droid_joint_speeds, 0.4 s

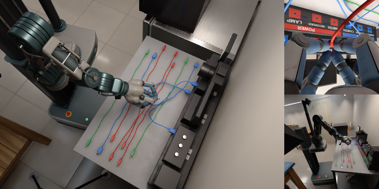R joints 77 -67 8 138 -21 -15 -67, 560 -119 158, 76 23 -60, 21 80 57, 7, tips 0 -17 156, 17 0 156, 0 9 152, -9 0 152. Torso joints 564. Base. Camera 588 -470 1035, -9 37 -93, 96 27 2

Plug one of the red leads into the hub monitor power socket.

[0.11, -0.11, 0.10, -0.06, 0.55, -0.16, 0.57, 1.00, 0.000, 0.005, -0.003, -0.005, 0.000, -0.005, 0.000, -0.008, -0.005, 0.008, 0.000, -0.005, -0.001, 0.000, 0.000, 0.000]
